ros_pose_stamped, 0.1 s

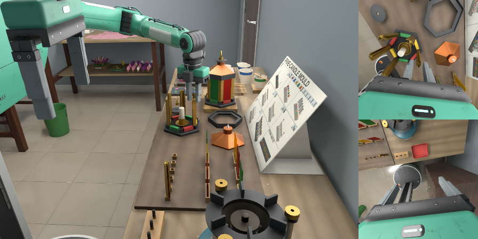R 404 -296 433, 0 0 -100, 0 -100 0, 110. L 562 339 155, 1 -1 -100, 86 -51 1, 26. Base. Camera 594 -660 575, -8 89 -45, 100 7 -3
right_pose: {position: {x: 0.4038, y: -0.2964, z: 0.4333}, orientation: {x: -1.000, y: 0.000, z: 0.001, w: 0.000}}
right_gripper: {position: 0.1100}
left_pose: {position: {x: 0.5620, y: 0.3393, z: 0.1550}, orientation: {x: 0.868, y: 0.496, z: 0.003, w: 0.005}}
left_gripper: {position: 0.0256}
base: {forward: 0.0000, left: 0.0000, turn_left: 0.000}

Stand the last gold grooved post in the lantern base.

right_pose: {position: {x: 0.4036, y: -0.2965, z: 0.4333}, orientation: {x: -1.000, y: 0.000, z: 0.001, w: 0.000}}
left_pose: {position: {x: 0.5591, y: 0.3296, z: 0.1811}, orientation: {x: 0.885, y: 0.466, z: 0.002, w: 0.005}}
left_gripper: {position: 0.0296}
base: {forward: 0.0000, left: 0.0001, turn_left: 0.000}
